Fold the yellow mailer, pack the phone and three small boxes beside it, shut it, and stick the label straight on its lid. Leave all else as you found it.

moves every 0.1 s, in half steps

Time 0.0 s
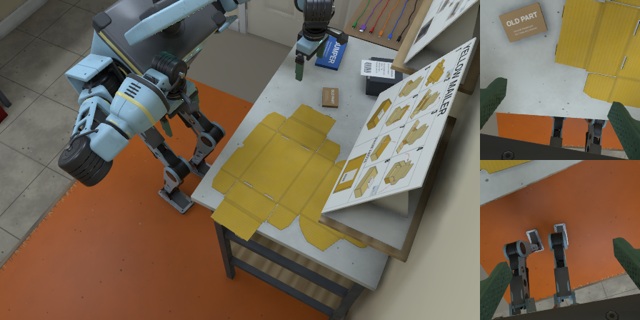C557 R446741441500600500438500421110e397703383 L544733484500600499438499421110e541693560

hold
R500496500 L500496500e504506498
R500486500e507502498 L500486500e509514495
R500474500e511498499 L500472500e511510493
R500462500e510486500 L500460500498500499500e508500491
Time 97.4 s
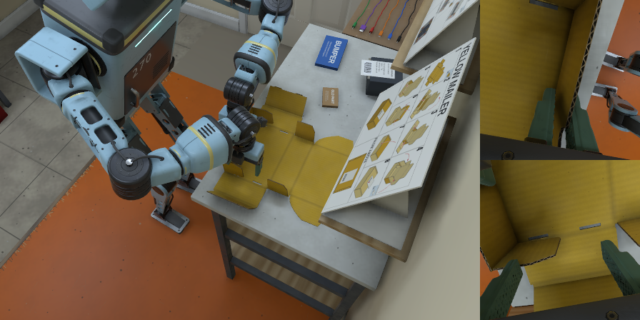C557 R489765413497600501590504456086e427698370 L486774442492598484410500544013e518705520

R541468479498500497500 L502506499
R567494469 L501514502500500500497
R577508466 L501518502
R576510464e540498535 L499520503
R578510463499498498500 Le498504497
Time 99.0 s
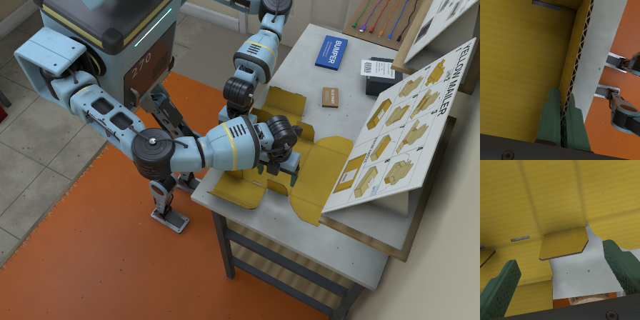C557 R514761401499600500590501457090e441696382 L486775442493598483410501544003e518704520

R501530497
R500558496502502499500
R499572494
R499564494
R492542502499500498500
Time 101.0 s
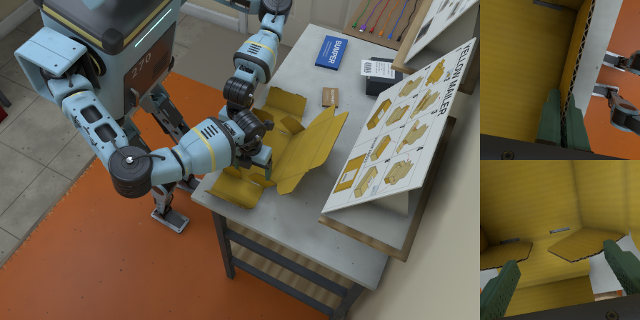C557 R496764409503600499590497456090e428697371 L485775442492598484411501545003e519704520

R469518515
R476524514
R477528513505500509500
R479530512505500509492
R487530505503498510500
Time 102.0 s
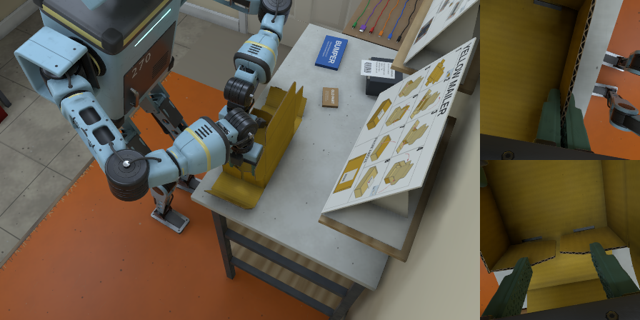C557 R490766413500600501590501456062e426699370 L485775442492598484411500545003e519704520

hold
hold
hold
L503522501502496499537
hold
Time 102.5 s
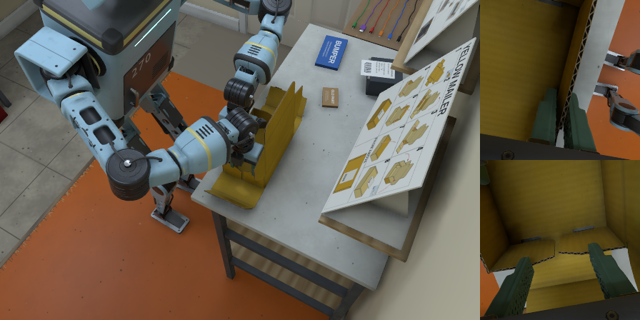C557 R490766412499600500590501456060e427699370 L486777442492599485410500544017e518705520

hold
hold
hold
hold
L504488502500502500500
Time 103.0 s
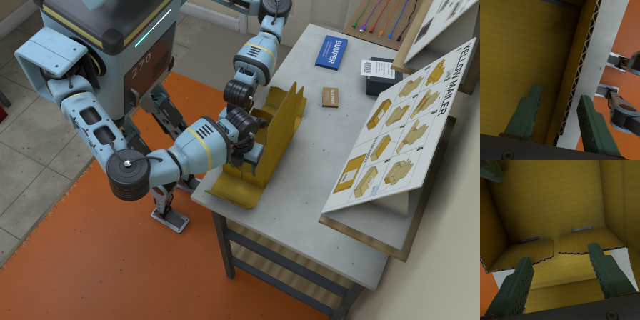C557 R490766412500600500590500456060e427699370 L486777442493599485410500544040e518706519

L508464509500504500500
L510446517500504500500
L511442519501504502500
L514438517501504502540
L526428517504502500540
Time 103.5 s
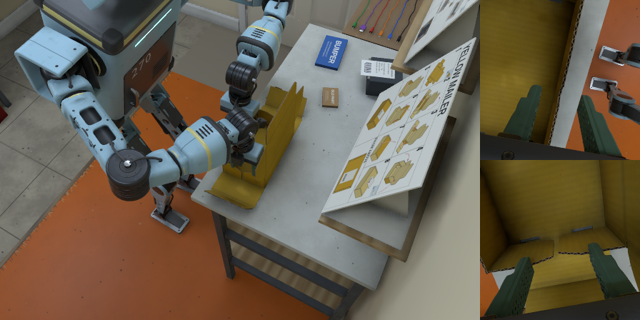C557 R490766412500600500590500456060e427699370 L488761447492599485412500547048e521698525

L546438524508500498540e512452525
L572468537511500496533e511464535
L588494546513500495500e510480542
L593502551515500494500
L587514547513500495500
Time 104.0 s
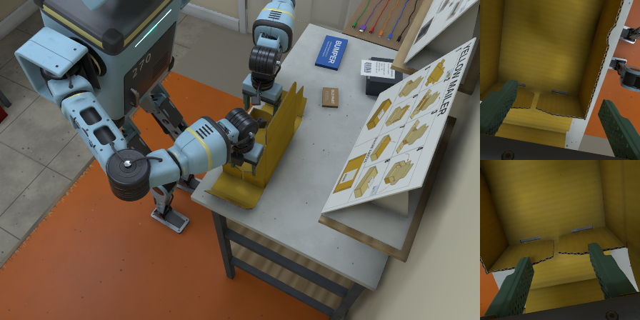C557 R490766412500600500590500456060e427699370 L506754457496600494412499547088e524690534

L577530543513500495500
L554542531510500497500
L526540513
L505538502
L501536497
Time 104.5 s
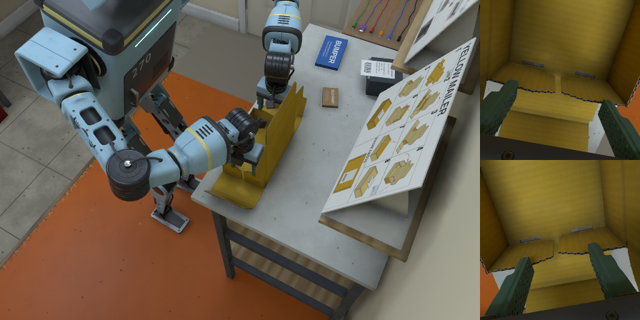C557 R490766412500600500590500456060e427699370 L517763464498600501412498547088e524694538

L502530496500500500494
L502528499
R501498497e502490499 L502528499504500502494
R501466497e500474496
R496450493504514502540 L500526500
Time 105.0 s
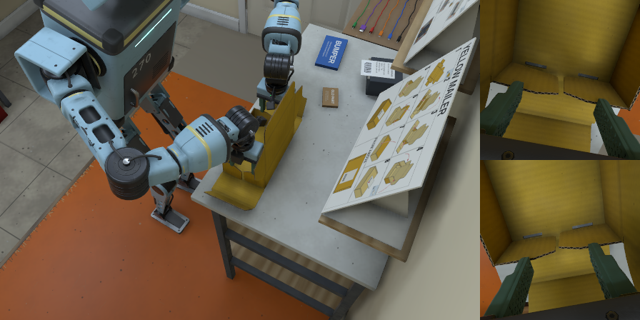C557 R490761412499600501589501455062e427697370 L518764463500600500411500546077e524694538

R486462487508542502540
R478486481512562505540
R478494478515568506527 L500526500
R479494480515568506500
R481492479512568505500e458498478
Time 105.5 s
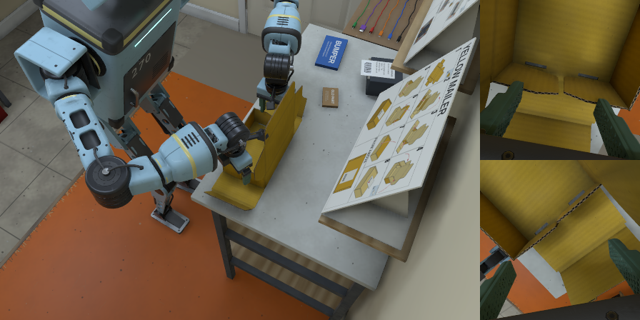C557 R483757408499599512550511414101e418696364 L518764463500600500411500546077e524694538

R481494479512568505500e458494478
R481494479512568505500
R482496480514568504500
R486496480514568504500
R488502479512568505500
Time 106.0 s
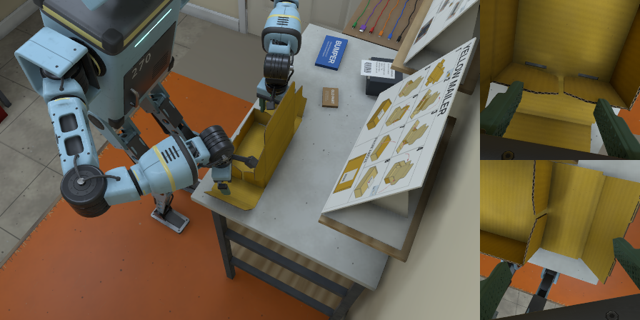C557 R478755403507597522489523403110e406697359 L518764463500600500411500546077e524694538

R493504479512568505500
R501522474515556503500
R512550461518534499500e469520494
R515552462516516496500e478520498 Le498506497
R511530478507506496500
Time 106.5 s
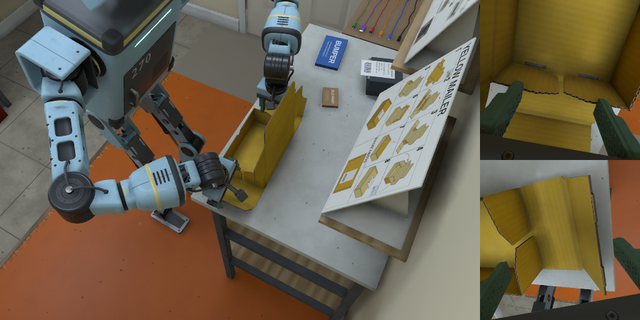C557 R479762395515594530457534416110e397701357 L518764463500600500411500546077e524694538

R505508493
hold
hold
R514512517495500503500
R525522536488500507500 L500526500502502503508
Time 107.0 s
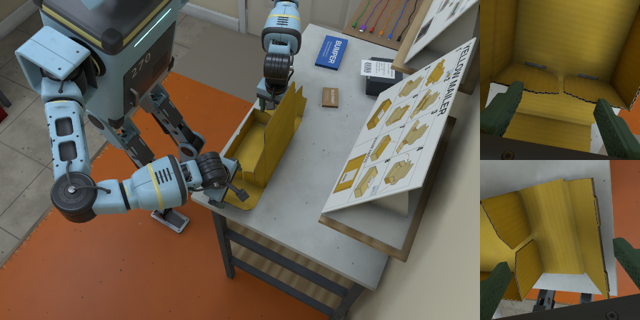C557 R480764396516594529456533416110e398701358 L518764463500600500411500546077e524693538

R529526548485500511500
R526526543484500509500 L503526501
R520538528484500509500 L501530502503500505500
R511550512484500509500
R507556505484500509500e536512519
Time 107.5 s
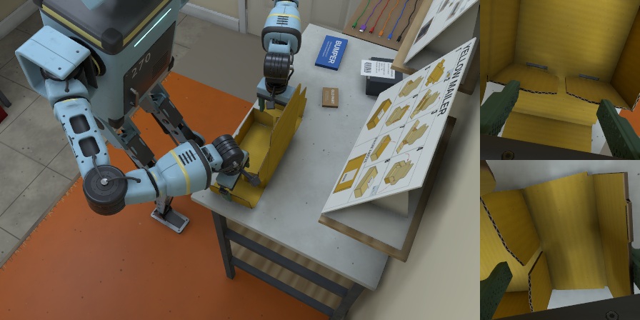C557 R485774405507599513454515412110e413704363 L518764463501600499411501546084e524693538

R506554503484500509500
R506542503490500506500
R505530504495500503500
R508516509
R511506515
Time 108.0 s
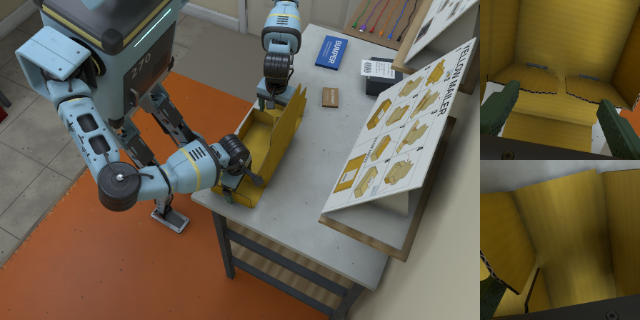C557 R485782407503600506454506412110e419707367 L518764463501600499411501546084e524693538

R510492513503500498500
R509480511509500495500
R509470511512500493500
R509468511513500495500
R511460515517498493500
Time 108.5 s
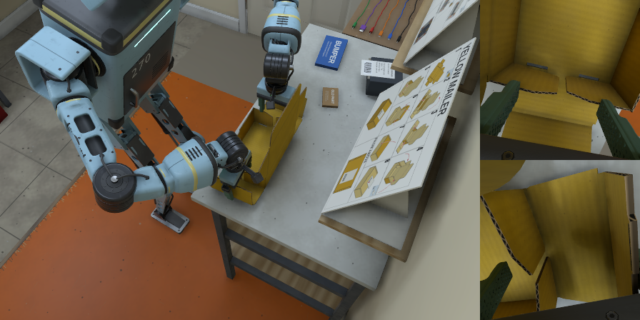C557 R486776408506599512453513412110e417706366 L518764463501600499411501546084e524693538

R513454515520498491500
R514450517528500484500e467490482
R514450517537500479500e454496480
R514454517541498479500e451506482
R514460517541498479500
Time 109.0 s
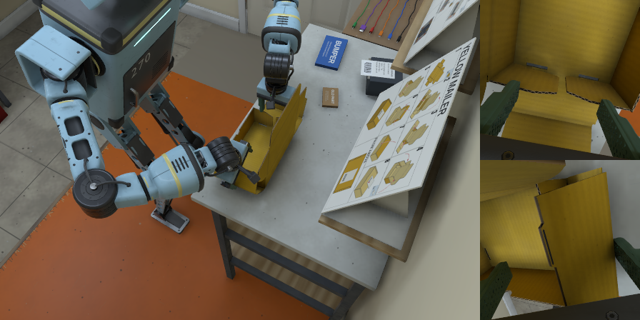C557 R488763412520590540458544421110e408705361 L518764463501600499411501546084e524693538

R514466517541500479500
R512472516541500479500
R512478516541500479500
R513482515539500480500
R513488515538500481500
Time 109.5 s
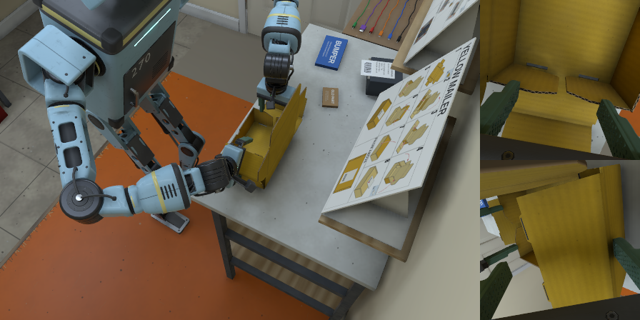C557 R491756417535565568470576443110e398712360 L518764463501600499411501546084e524693538

R513496515533500481492
R508506507521500488500
R502512496509500495480
R498518492
R499518494501500502472
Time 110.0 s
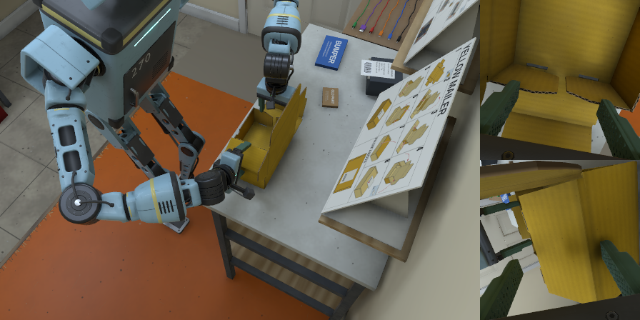C557 R491757417540553575476585453085e394719362 L518764463501600499411501546084e524693538

R500520491501500502500
R501518493
R502512496
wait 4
R504504500
hold
hold
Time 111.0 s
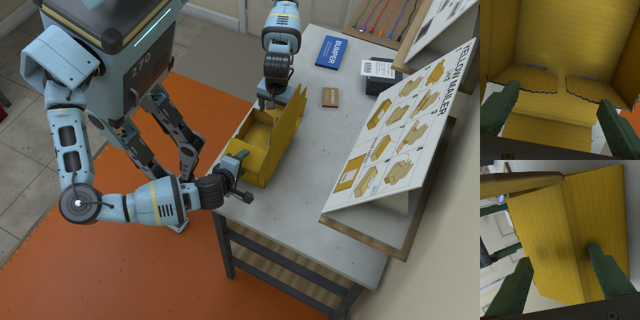C557 R490760416539553575475585453060e394720362 L518764463501600499411501546084e524693538

hold
R508506507484500509491e521474493
R514508513466502517493
R517508513458510515500
R516514512457516509500
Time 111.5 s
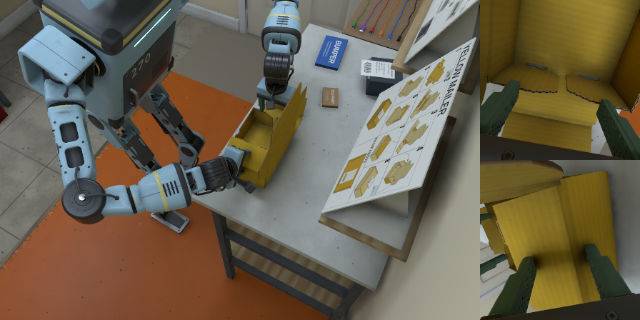C557 R491762417536574557465568435054e399712361 L518764463501600499411501546084e524693538

R517516509455516502500
R518516508455516498500
R518516508457514497500
R517518506456512495500
R516520507455510493500
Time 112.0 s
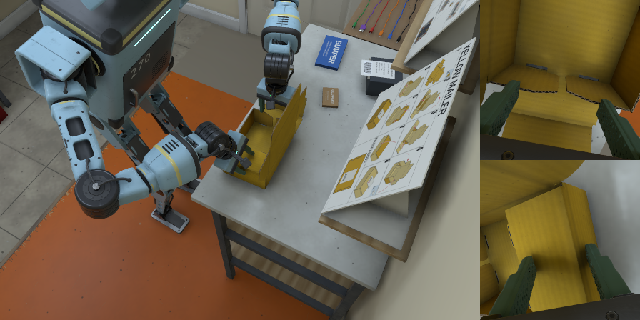C557 R493765417541590516456535417054e408705362 L518764463501600499411501546084e524693538

R513524506456510491497
R512530505461510480500
R509538504468508472492
R503546498473504481500e512536516
R501552497478502494492e517526518
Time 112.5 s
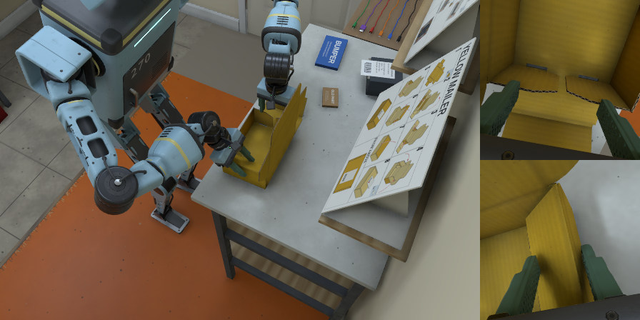C557 R493771416554582481453511413041e416710367 L518764463501600499411501546084e524693538

R502540492484500500500
R502524492491500500492
R503512489494500501500
R503512489494500501492
R504510486492500502500
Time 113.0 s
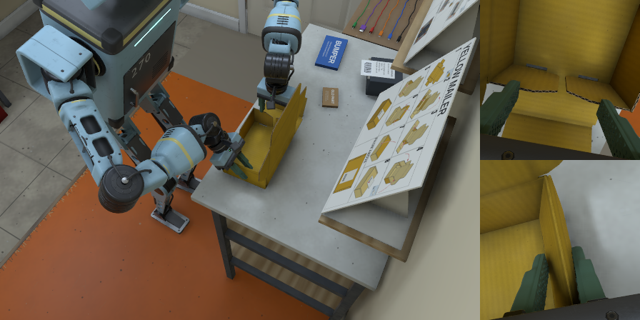C557 R492775414553580474453503412026e418712368 L518764463500600499411501546084e524693538

R504510486492500502492
R504512486
R506514490497502499492
hold
R507510492498502501492
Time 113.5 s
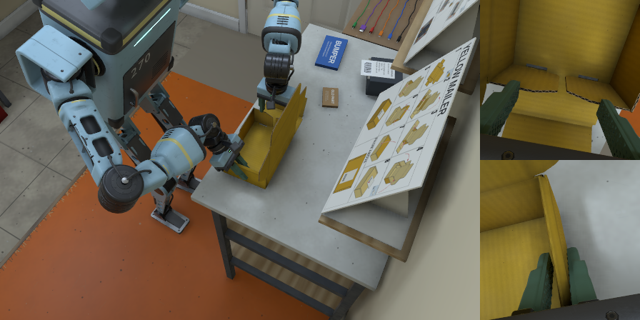C557 R492776413553580473454501411017e418713368 L518764463501600499411501546084e524693538

hold
R507508496500504500494
hold
R508508498497502499500
hold
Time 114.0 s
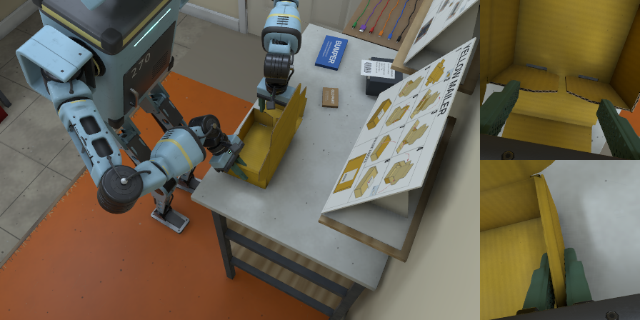C557 R492776413553580473454500411011e418713368 L518764463501600499411501546084e524693538

R508508498497502499495
hold
hold
hold
R509508500497504499496
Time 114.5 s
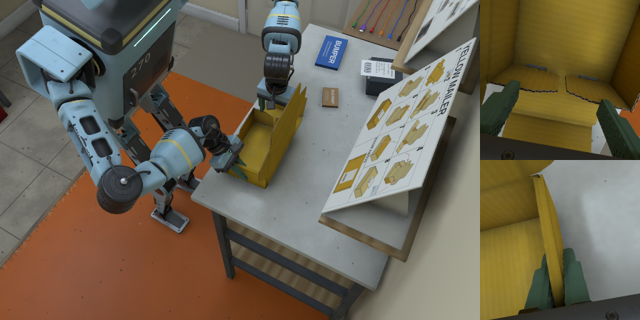C557 R492776412553580473454500411009e417713368 L518764463501600499411501546084e524693538

hold
hold
hold
hold
hold
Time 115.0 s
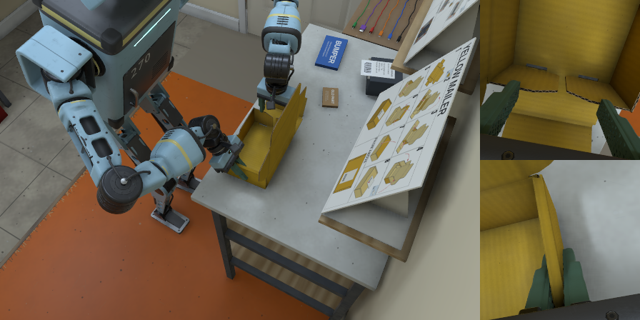C557 R492776412553580473454500411008e417713368 L518764463501600499411501546084e524693538

hold
R509518500499502498500
R511528499
R511540499
R510548497498502501510
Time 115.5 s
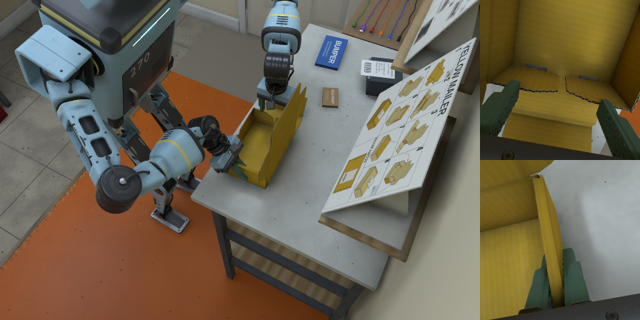C557 R492776412554580473454500411009e417713368 L518764463501600499411501546084e524693538

R509550495494502506507
R507542492486502508500
R507536489481502506500e530510520
R509534488480504505500 L500530504505500504503
R510534490482504501500
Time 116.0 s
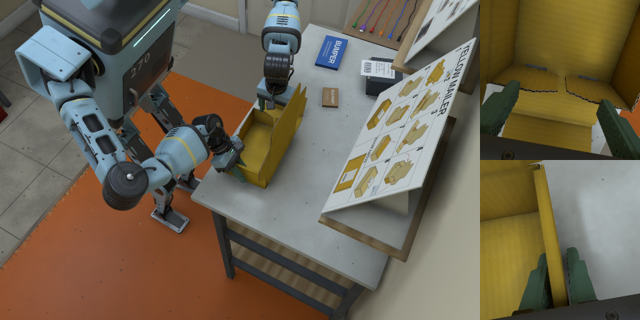C557 R491778412548582467456490411016e421712370 L518764463501600499411501546084e524694538

R511536491
hold
R510538490491506496500 L500524504
L500496504
R510536490491506496503 L501466506503496505525
R511532491494508494500 L504460511499472507500
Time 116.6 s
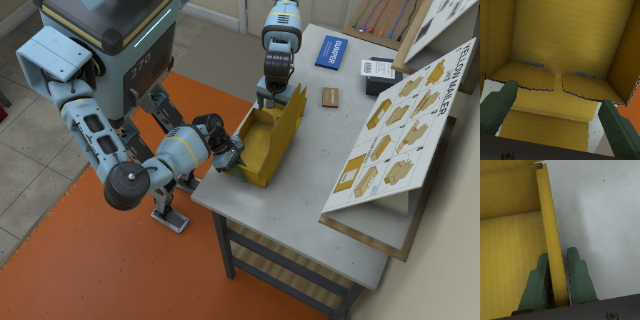C557 R491779412547582467457488410019e422712370 L517761464499600501411499545094e525692538

R512526493498508492500 L507474521497448511500e502486536
R510520494501506490500 L507492528496434514500e502496545
R510516494501504490500 L507492528496432514500e501500546
R507516492498504492500 L504494528496432514500e499504547
R507516492 L506492527496432514500e496500550
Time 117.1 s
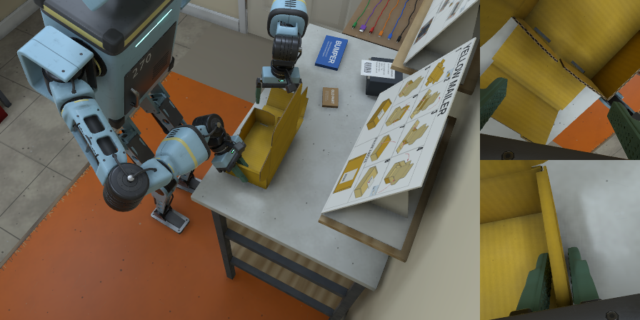C557 R492778412549581469455493411019e421713370 L519756470491599495400491497110e525691550

L504496528498434513500
R503518494498502497500 L506496527498434513500
L507498524496432514500
L509500520496432514500
L510504517498434513500
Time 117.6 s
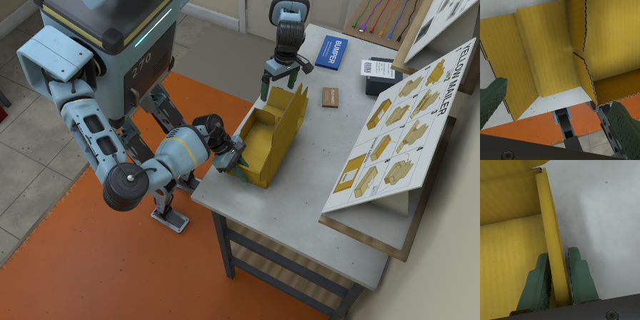C557 R493778412550581469455494411019e420713370 L520754477486598483423479440110e523692563

L513510515495438512500e490502540
L530536513491454512500
L543556510488474511500
L532544507491490508500
L513516502
